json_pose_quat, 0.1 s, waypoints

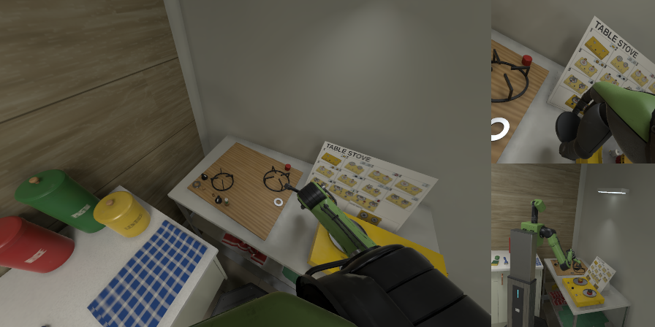R 375 -385 979, 0 -1 -100, 46 -89 1, 35, tips 15 14 124, 16 83 126, 6 45 63, -10 43 56. Base. Head -18 48. Camera 127 -24 1614, 64 -21 -74, -31 -95 0
{"arm": {"position": [0.375, -0.385, 0.979], "rotation": [0.003, 0.971, 0.239, 0.000], "gripper": 0.035, "thumb": [0.015, 0.014, 0.124], "index": [0.016, 0.083, 0.126], "middle": [0.006, 0.045, 0.063], "ring": [-0.010, 0.043, 0.056]}, "base": [0.000, 0.000, 0.000], "head": [-0.315, 0.838]}

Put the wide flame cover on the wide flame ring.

{"arm": {"position": [0.375, -0.385, 0.980], "rotation": [0.006, 0.971, 0.238, 0.000], "gripper": 0.020, "thumb": [0.016, 0.028, 0.123], "index": [0.016, 0.070, 0.125], "middle": [0.006, 0.044, 0.064]}, "base": [0.000, 0.000, -0.042], "head": [-0.311, 0.838]}
